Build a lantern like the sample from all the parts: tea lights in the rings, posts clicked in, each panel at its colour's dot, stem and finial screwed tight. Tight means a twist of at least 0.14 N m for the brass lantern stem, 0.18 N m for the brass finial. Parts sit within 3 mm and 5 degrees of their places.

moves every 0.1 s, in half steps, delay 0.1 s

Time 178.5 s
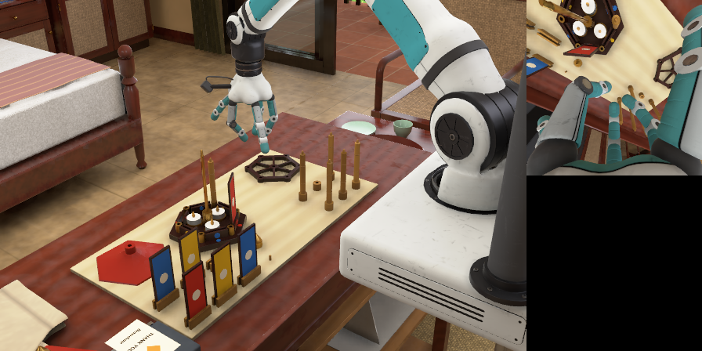C529 R495661597500600499584500554026t500479647i613463629m513517646r487517647l387463629e536546527

R582542550502498500500i500500501
R581544547
R573542544
R562538538i501500499
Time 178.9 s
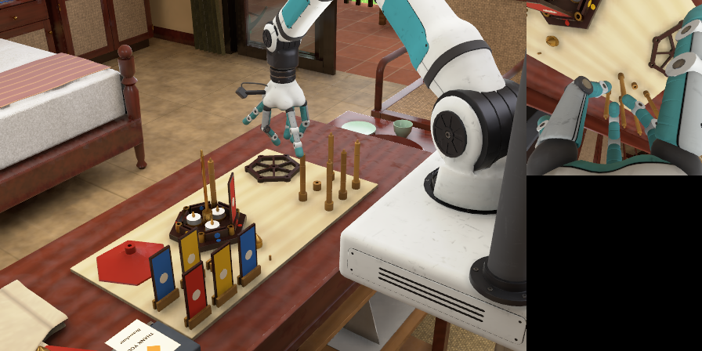C529 R513670607499600500584501555026t500479647i612464630m513517646r487517647l387463629e543550534

R542530528
R525520519
R510510510
Ri502499498
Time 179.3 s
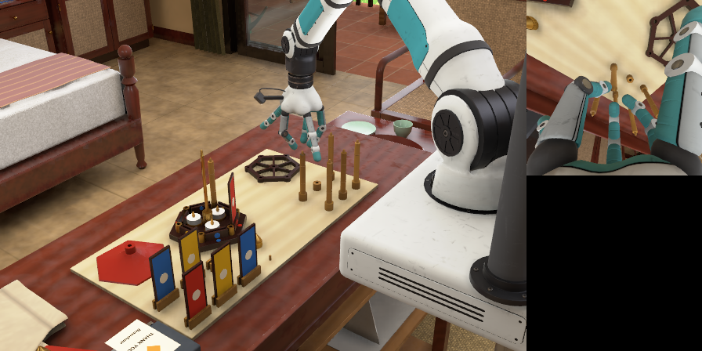C529 R520674611499600500584500555026t500479647i611464631m513517646r487517647l387463629e546553537

hold
hold
R497504504i500500499
hold
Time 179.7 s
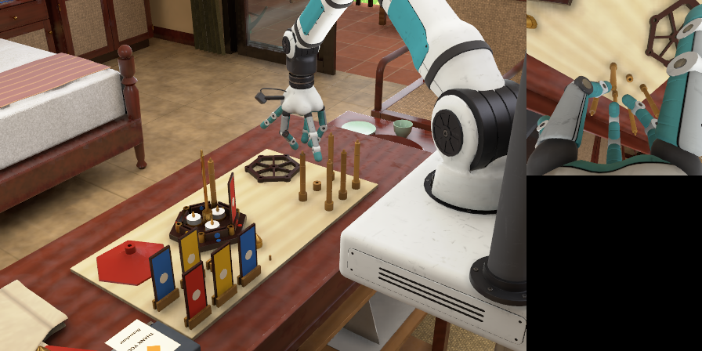C529 R520674611500600500584500555026t500479647i613463629m513517646r487517647l387463629e546553537

hold
Ri504499497
Ri504499496
hold
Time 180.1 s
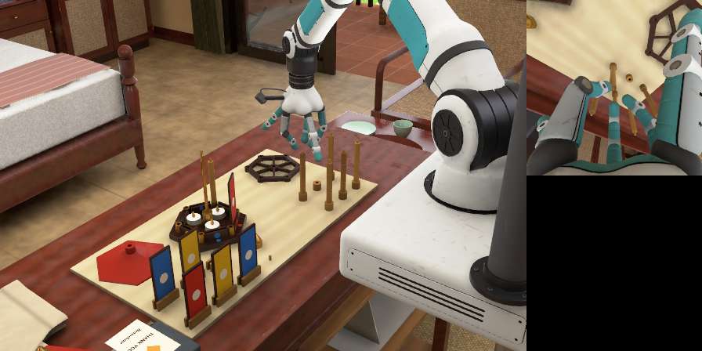C529 R520674611500600500584500555026t500479647i611464631m513517646r487517647l387463629e546553537

R498504502i501500499
R498514500
R500528500
R500544500
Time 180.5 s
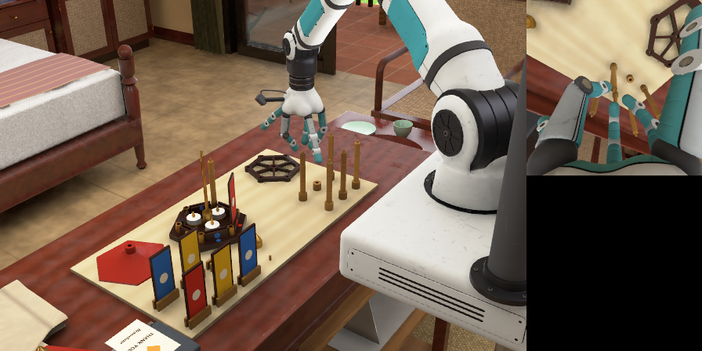C529 R520676611500600500584500555026t500479647i613464629m513517646r487517647l387463629e546554537

R500554502
R498556502
R498554502
R497544504
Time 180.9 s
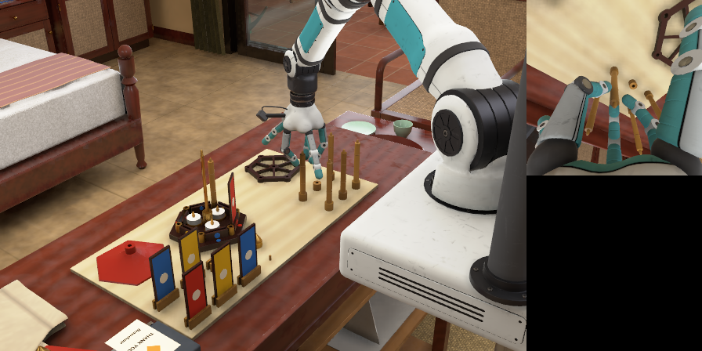C529 R520688610500600500584500555026t500479647i613464629m513517646r487517647l387463629e545561541

R497532504
R497518504
hold
hold
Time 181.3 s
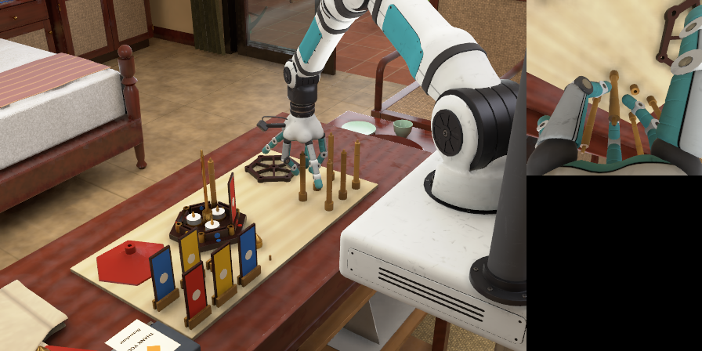C529 R520692611500600500584500555026t500479647i613464629m513517646r487517647l387463629e544563542

Rt500502500m499499500r502498500
R498504502t500505500m497496500r504496500
Rt500505500r504495500
Rt500506500m497496500r504495500
Rt500506500m497496500r503495500
Rt500506500m497496500r504495500
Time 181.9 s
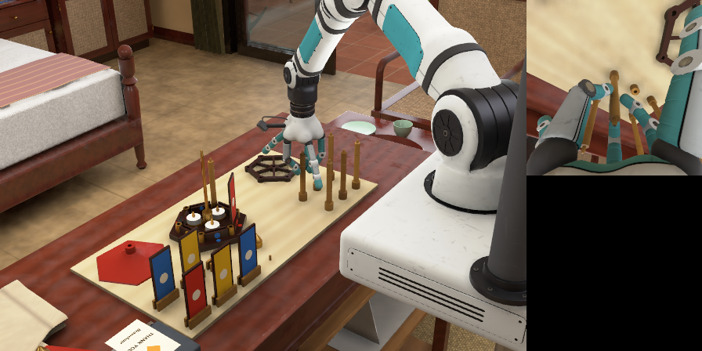C529 R520692610500600500584500555016t500485647i613464629m510514647r491513647l387463629e544563542

Rm497496500r504494499
Rt500506496i499500501m497496497r504495496
Rt500516489i495501504m492489491r508488490l503501502
Rt500524482i494502505m487483485r513482484l506502505
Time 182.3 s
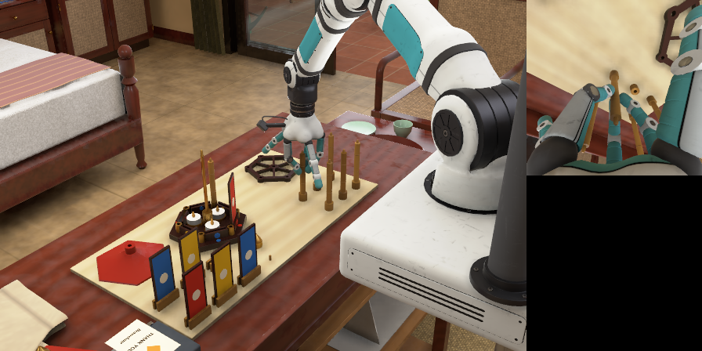C529 R520692610500600500584500555010t500488647i612464629m509511647r493510648l388463629e544563542

Rt500525482i494502505m487482485r514481484l506502505
Ri494502505r513481485l506502505
Rt500523483i494502505l506502505
Ri494502504l506502505
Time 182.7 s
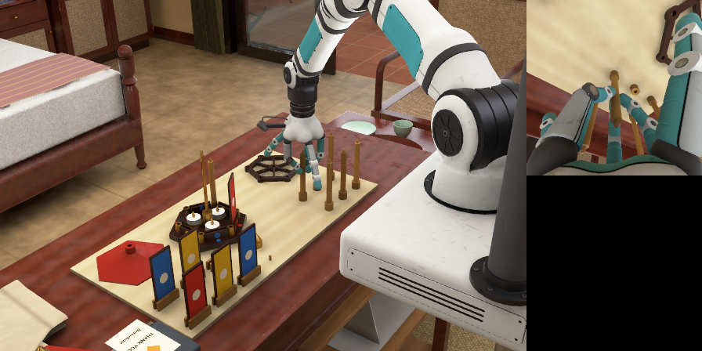C529 R520692610500600500584500555008t500489646i606466635m508511646r493510647l394465635e544563542

Ri494502504l506502504
R497500504i493502504l506502504
R497490504i493502504l505502503
R498478502i493502504l506502503
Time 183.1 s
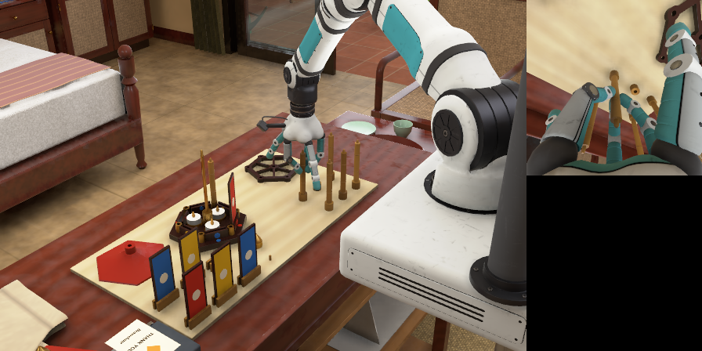C529 R520692610500600500584500555008t500489646i599468640m508511646r493510647l401468640e544563542

R498466502i493502504l505502503
R494454501l505502503
R484434497l505502502
R473416491
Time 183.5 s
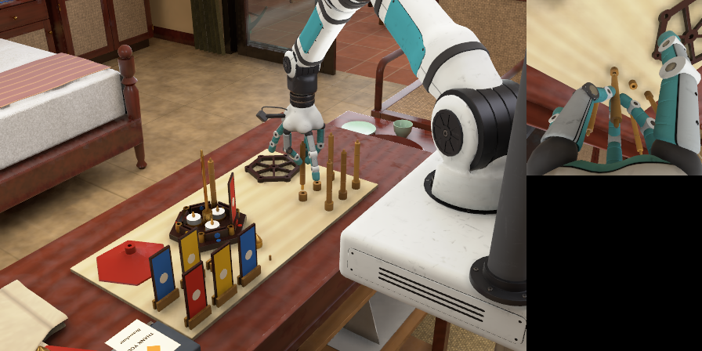C529 R519682610500600501584500555008t500489646i590471645m508511646r493510647l408470644e545555538

R460410485
R451412479
R442414475
R434418472
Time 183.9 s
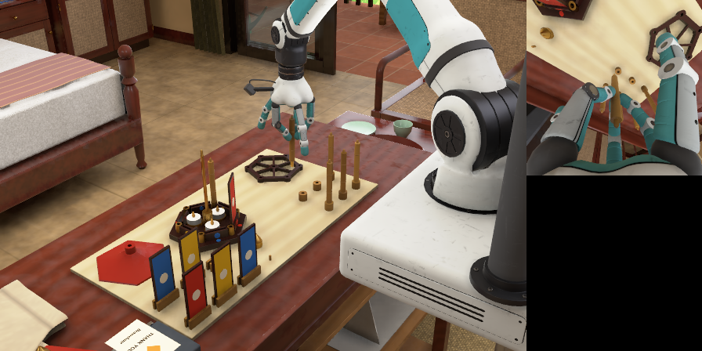C529 R512664606500600501584500555008t500489646i590471645m508511646r493510647l411471645e544547532

R429424468
R425430468
R421436465
R415444462
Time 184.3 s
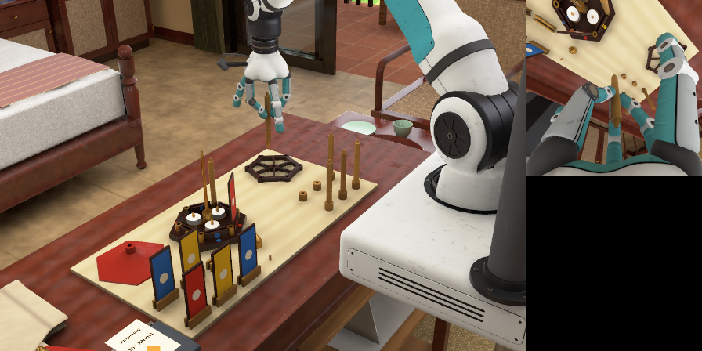C529 R497646599500600501584500555008t500489646i590471645m508511646r493510647l411471645e540540523

R412450461
R408460461
R404472458
R402488458
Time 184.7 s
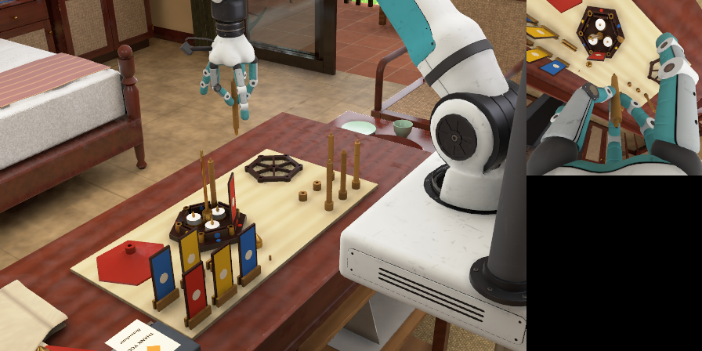C529 R476634588500600501584500555008t500489646i590471645m508511646r493510647l411471645e531539516

R402510458
R406532458
R417558464
R430578473
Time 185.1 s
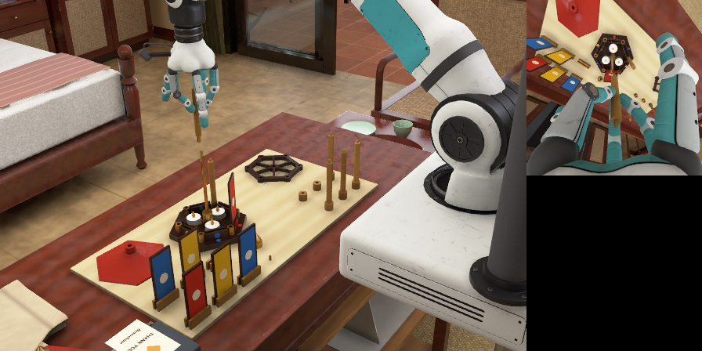C529 R458636579500600500584500555008t500489646i590471645m508511646r493510647l411471645e524544515

R447594480
R462604487
R475608493
R484610497
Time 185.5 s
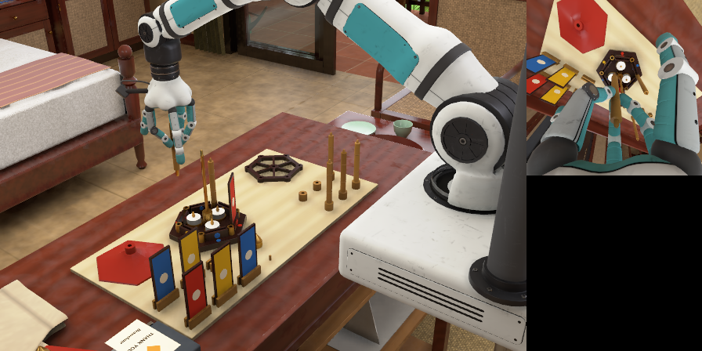C529 R446658573500600500584500555008t500489646i590471645m508511646r493510647l411471645e513558517

R491602502
R495588503
R495564503
R495542503
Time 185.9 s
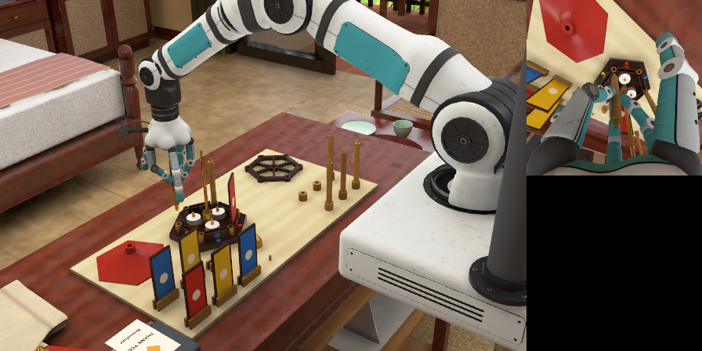C529 R444676573500600500584500555008t500489646i590471645m508511646r493510647l411471645e510566519

R497520506
R497508506
R497504504
hold
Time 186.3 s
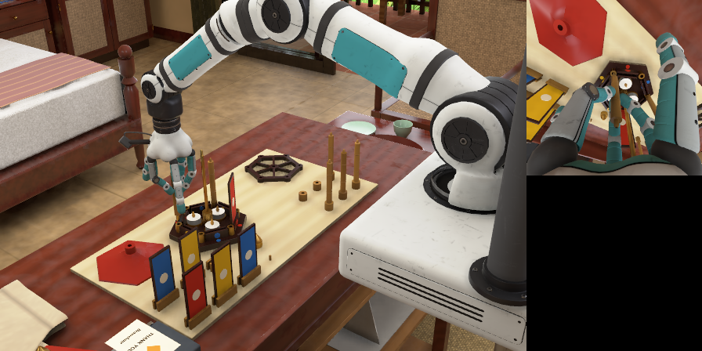C529 R444682573500600500584500555008t500489646i590471645m508511646r493510647l411471645e509569520

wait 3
R496506501502498500500
R496508499502498498500
R496510499502500498500
hold
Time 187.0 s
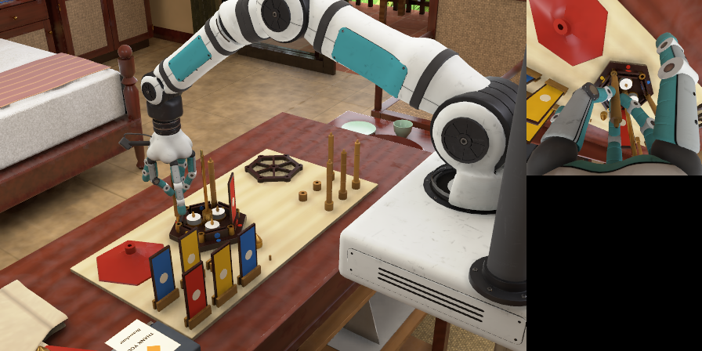C529 R445682572500600501583499556008t500489646i590471645m508511646r493510647l411471645e509569519

R495510503
R495512503
R495514503
R495514503
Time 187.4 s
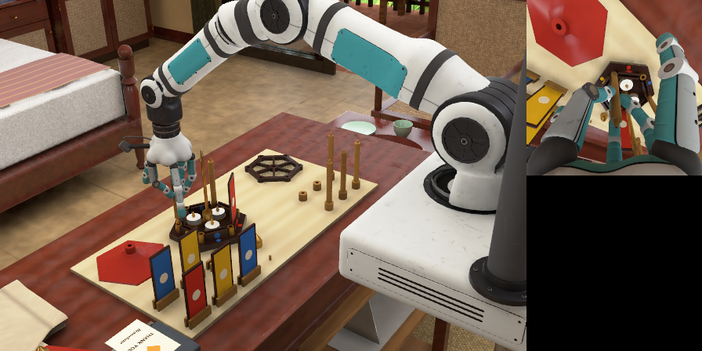C529 R444684572500600502583499555008t500489646i590471645m508511646r493510647l411471645e508569519

hold
hold
hold
R497512506t500522484m487481485
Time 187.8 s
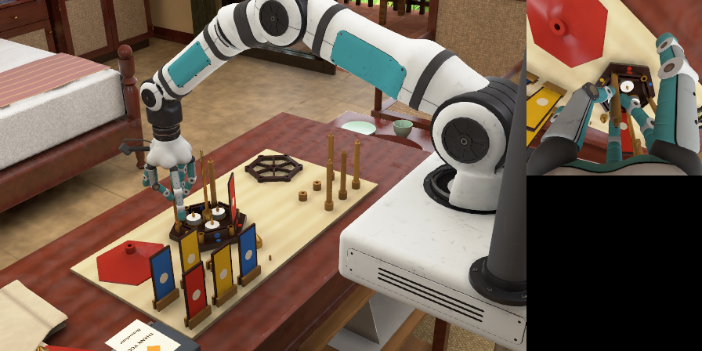C529 R444685572500600502583499555008t500489646i590471645m508511646r493510647l411471645e508570519

R497520506
R497522504
R497520504
R495518503
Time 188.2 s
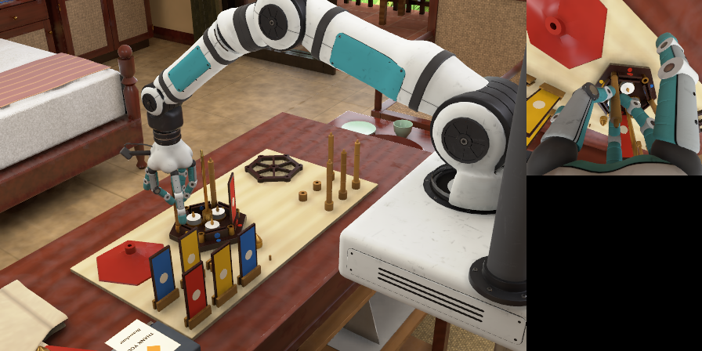C529 R444688572500600502583499555008t500489646i590471645m508511646r493510646l411471645e508572519

R497522504
R497522504
hold
R497514504
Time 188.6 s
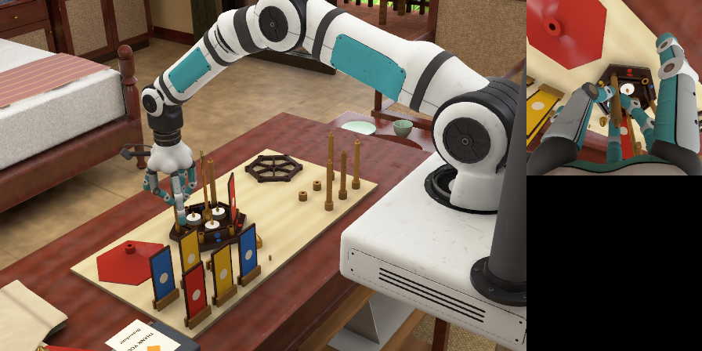C529 R444688572500600502583499555007t500489646i590471645m508510646r493509646l411471645e507573520

R497510504
R497504504
R497500504
R497500504
hold
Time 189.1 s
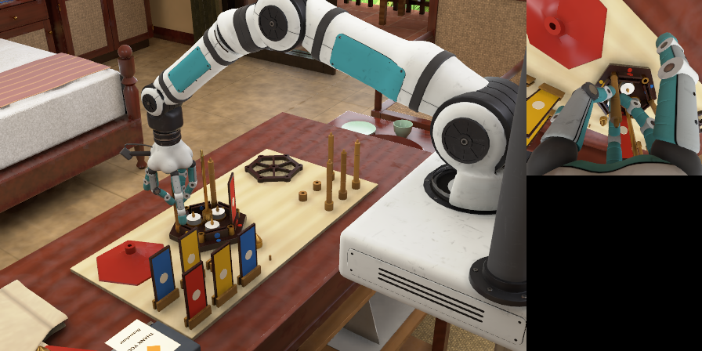C529 R444688572500600502583499555007t500489646i590471645m508510646r493509646l411471645e507572520

R495500503
hold
Rt500517489m490486489r510486489
Rt500506497m496495497r504495497
Rt500499500m501500500r499500500
hold
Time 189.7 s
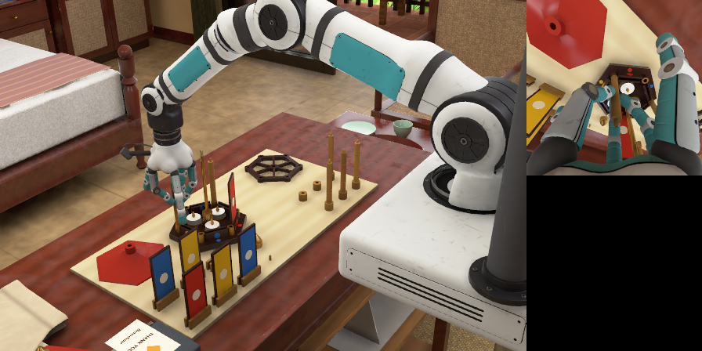C529 R444688572500600502583499555009t500488646i590471645m508511646r493510647l411471645e508572519

Rt500500499m500500499r500500499
Rt500500499m500500499r500500499
Rt500497499i502500499m501502499r499502499l498499499
Rt500495499m502503499r498504499
Rt500496500
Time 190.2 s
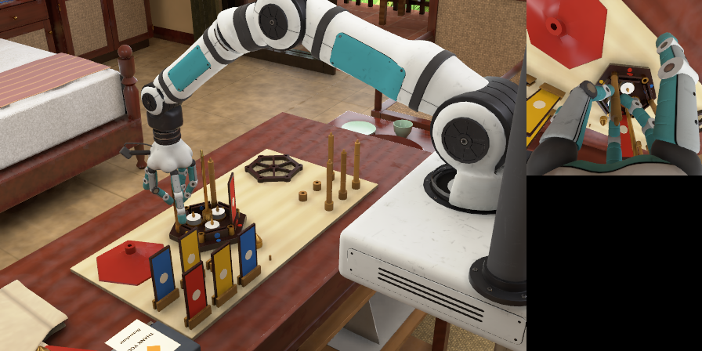C529 R444687572500600502583499555014t500486646i590471645m510513646r491512646l410471644e508572519

Ri507498496m501502500l493498497
Rt500499501i513495492m500500501r499501501l488496493
Ri513495492l487496492
R497502504i512496491l487496491
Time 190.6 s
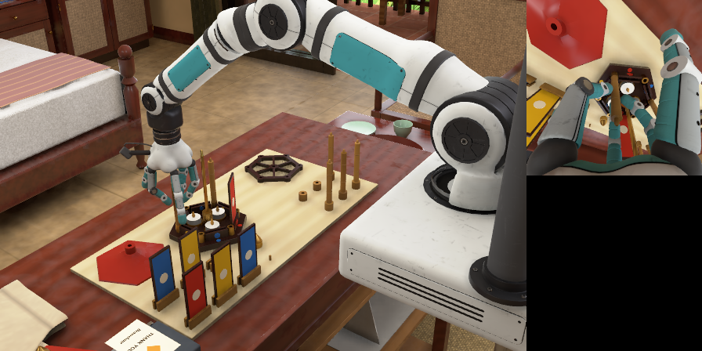C529 R444687572500600502583499555020t500482646i597469641m511515646r490515646l404469642e508572519

R497492504i510497492l490497492
R497480506t500498500m501502500r499501500l492497493
R497468504t500497500i505498496r498502500
R497456504l497499497
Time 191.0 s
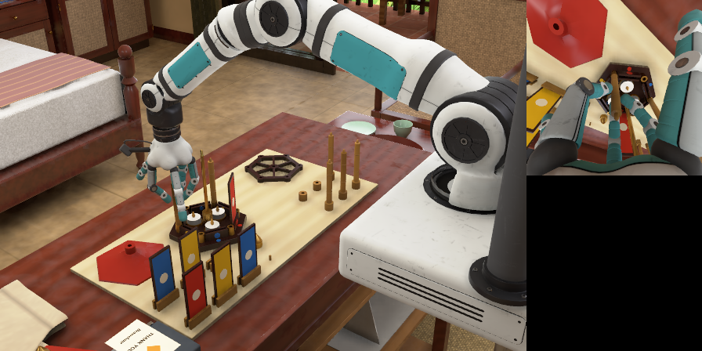C529 R444685572500600502583499555021t500482646i610464632m511515646r489515647l391465632e508570519

R495436503
R499418506l499500499
R517410509l499500500
R536410515
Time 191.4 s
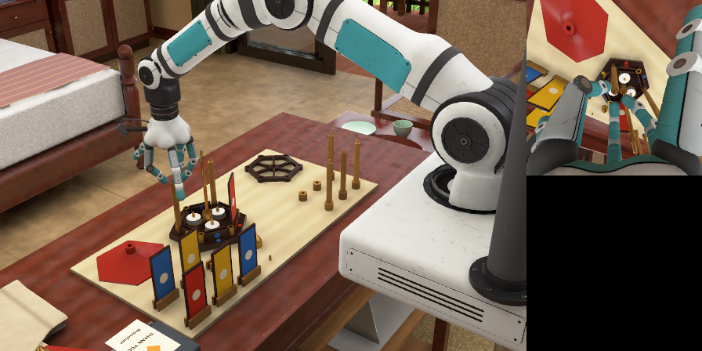C529 R445668572500600502583499555026t500479646i612463630m512517646r488517647l388464629e513558516

R561426523498498498500i500500499
R580448529
R592470531498498500500i501500499
R598482532498498500500i504499496
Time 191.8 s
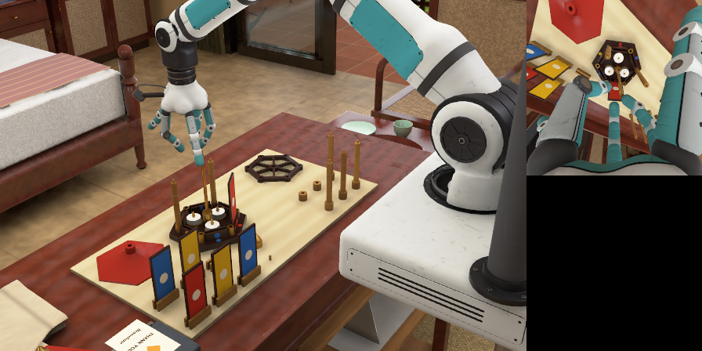C529 R458654576500600502583499556026t500479646i610464631m512517646r488517647l387463629e521547516

R601496535i504499496
R601506535498498498500
R599516535
R598522532500498500500i502499498
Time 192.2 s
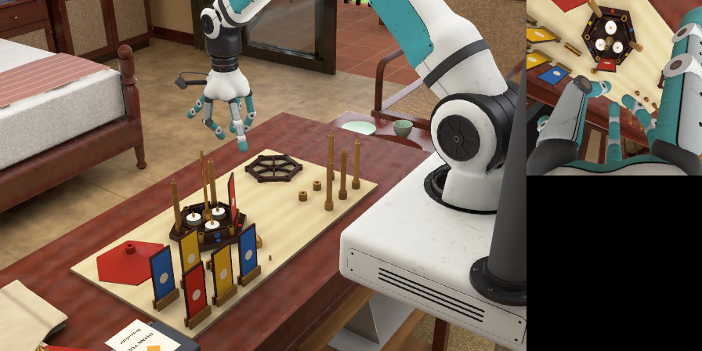C529 R480652582500600501582499557026t500479646i611464631m512517646r488517647l387463629e532539517

R598528532500498500500
R598530532500498498500
R596538532498498498500i503499497
R594544532498498500500
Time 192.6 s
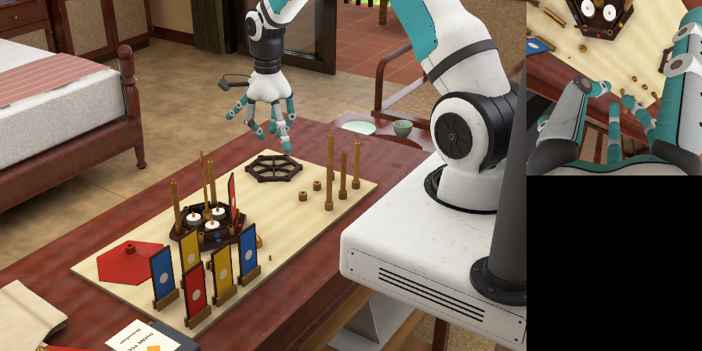C529 R503657589500600501581500559026t500479646i611464631m512517646r488517647l387463629e541536520

R592548531500498500500
R588550529
R579550525500498498500
R565548522
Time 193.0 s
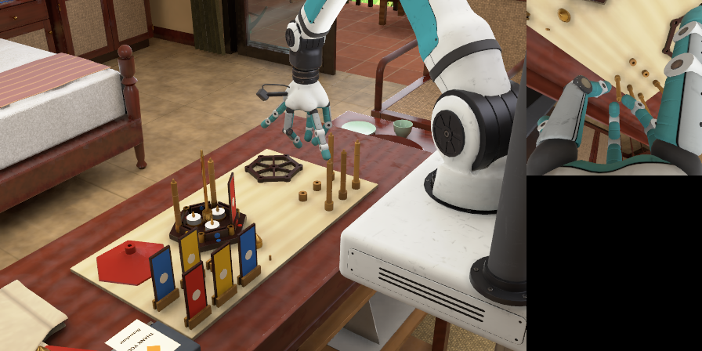C529 R526668596500600500580500560026t500479646i611464631m512517646r488517647l387463629e551540528

R545536519
R528524511
R511512506
hold
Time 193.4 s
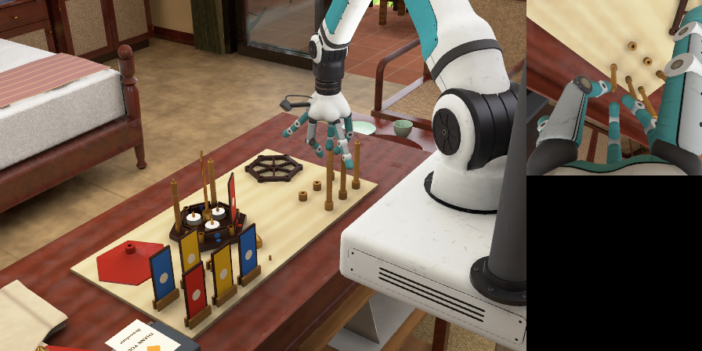C529 R535674598500600500580500560026t500479646i611464631m512517646r488517647l387463629e553542531

R497504504
hold
hold
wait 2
R500514500
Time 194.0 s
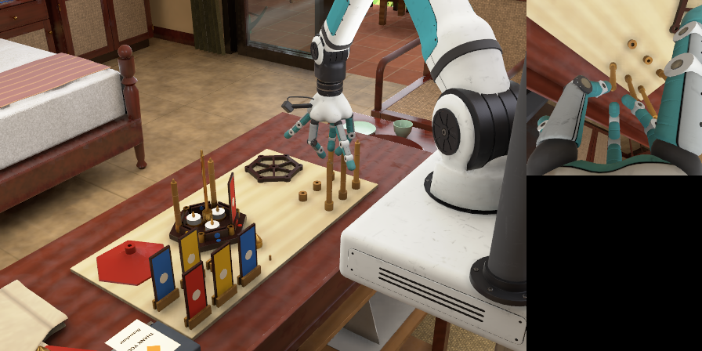C529 R535674599500600501580500560026t500479646i611464631m512517646r488517647l387463629e553543532

R500528498
R500544498
R500552502
R500556502
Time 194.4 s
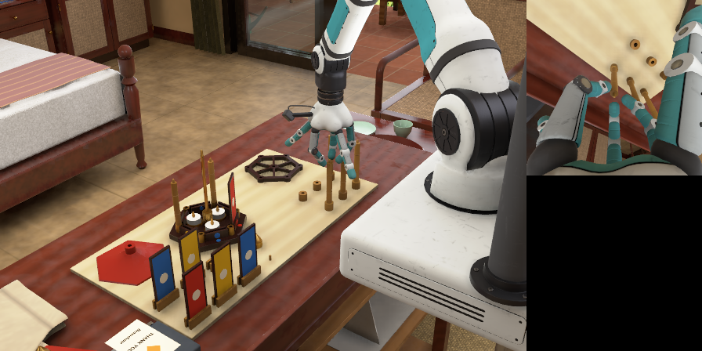C529 R536681598500600500580500560026t500479646i611464631m512517646r488517647l387463629e553545534

R498554502
R498544502
R498532502
R497516504
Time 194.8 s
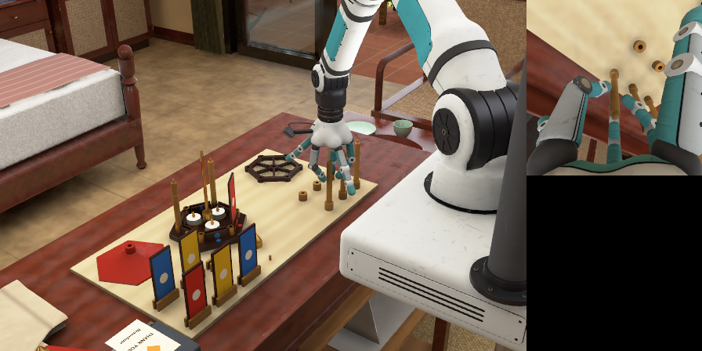C529 R536691598500600500580500560026t500479646i611464631m512517646r488517647l387463629e551552539

hold
hold
R498504502t500501500i502500498m499499500r501498500
Rt500504500m497496500r503496500
Rr503496500
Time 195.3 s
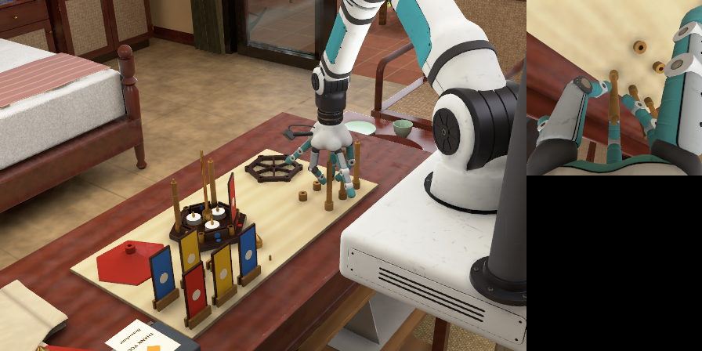C529 R536692598500600501580500560025t500479646i611464631m512516646r488516647l387463629e551553539

Rt500504500m497496500r503495500
Rt500504500m497496500r504495499
Rt500504500m497496500r504495499
Rt500505500m497496500r504495500
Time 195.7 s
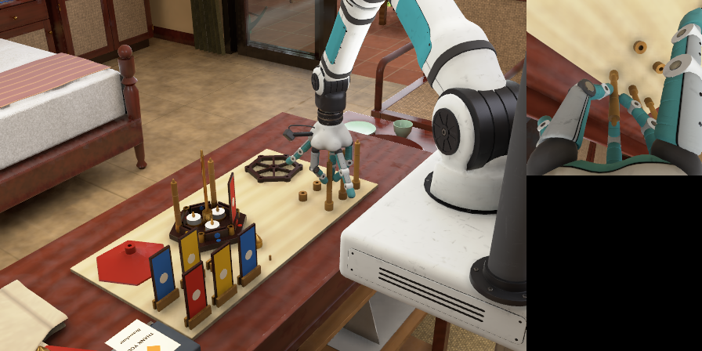C529 R536692598500600501580500560012t500485647i610464632m508511647r492511647l387463629e551553539

Rt500499500m497495500r501500500
Rt500509495i501499499m495493495r505493495l501500501
Rt500518488i499500501m490487489r510487489l504501503
Rt500522485i496501504m488485486r512485487l507502506
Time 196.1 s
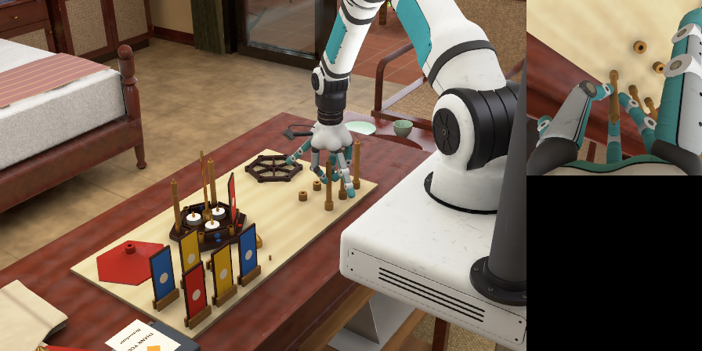C529 R536692598500600501580500560009t500486647i610464632m507509647r493509647l388464630e551553539

Rt500517489i493502506m491488490r509488491
Ri493502506l506502505
Ri494502505m490488490l506502505
Rr509488491l506502505
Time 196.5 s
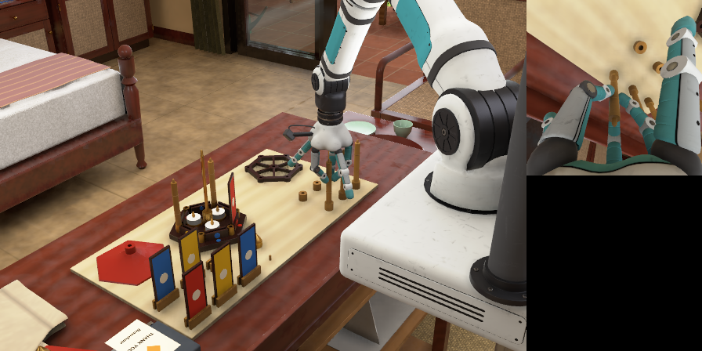C529 R536692598500600501580500560007t500487646i603466638m507509646r494509646l396466637e551553539

R498500502t500517489i497501502m490487490r509487490l506502504
R498490502t500518488m489487489l503501502
R498478502m489486489r510486489
R495466503t500519488l503501502
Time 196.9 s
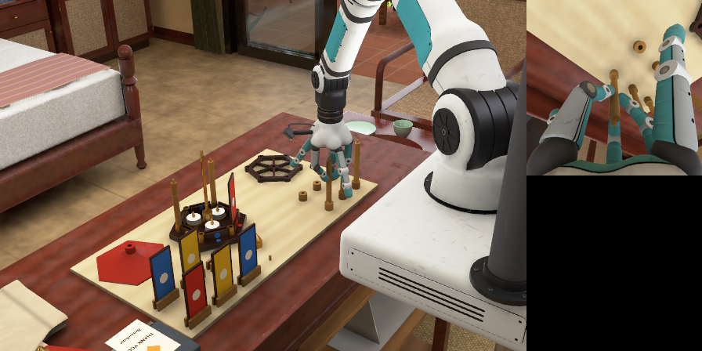C529 R536690598500600501580499560007t500487646i598468642m507509646r494509646l401468641e551552538

R491454502m489485488
R474438499t500519487r510485488
R454426498t500520487
R433422498m488484487
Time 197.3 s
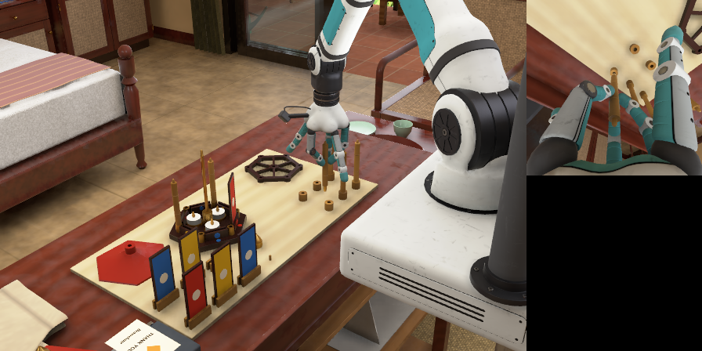C529 R532678598500600501580499560007t500487646i597468642m507509646r494509646l404469642e551545534

R421428498t500521485m487483486r511484487
R412436494t500522485r512483486
R407442495m487483485
R403448496
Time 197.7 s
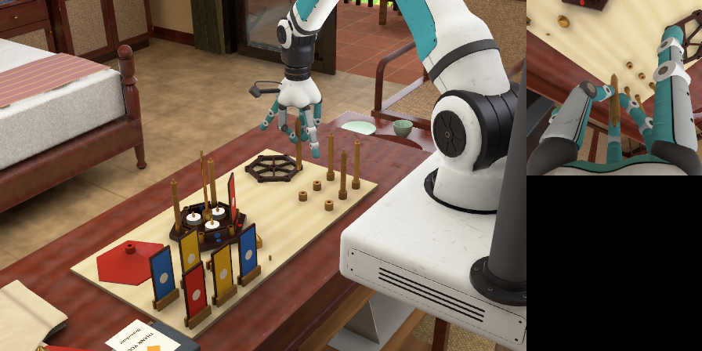C529 R512660596500600501580499560007t500487645i597468642m507509646r494509646l404469642e544539525

R399454496
R395462495
R393470495
R391482494
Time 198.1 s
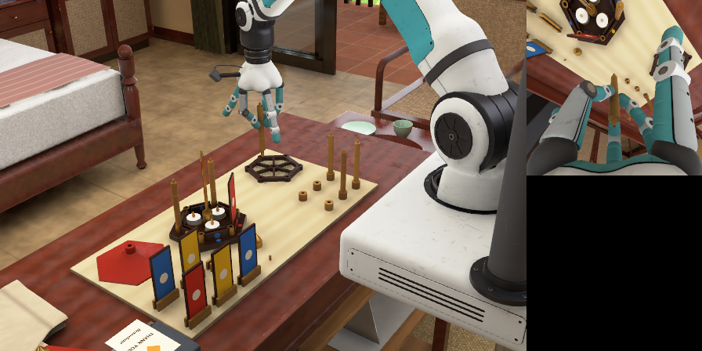C529 R490651594501600501580499560007t500487645i597468642m507509646r494509646l404469642e536542522

R389490494
R387504493
R389520496500498502500
R397542497
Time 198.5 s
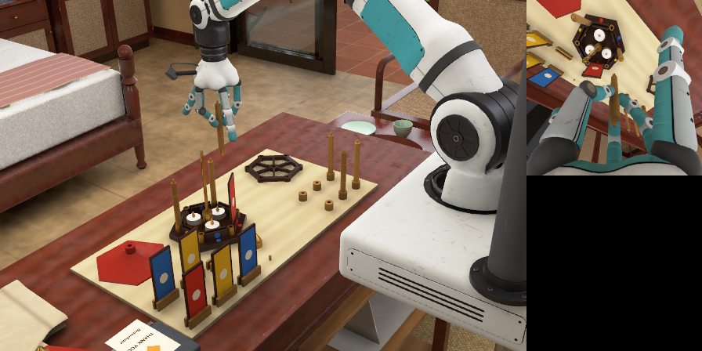C529 R466651592500600500579499561007t500487645i597468642m507509646r494509646l404469642e524552523

R407562497
R425582498
R443594502
R461596503502500502500
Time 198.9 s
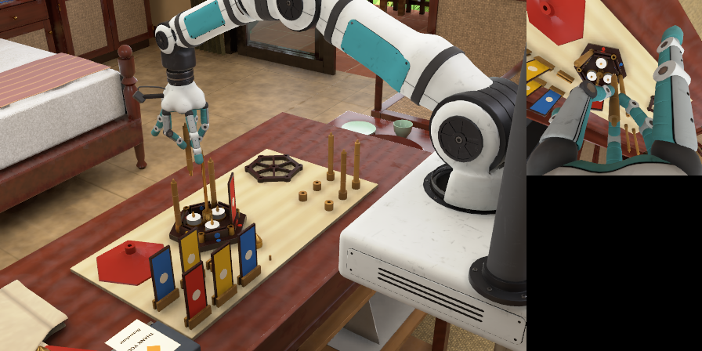C529 R450667590500600500579500561007t500487645i597468642m507509646r494509646l404469642e514571526

R477588506
R487566506
R493544507
R495522507
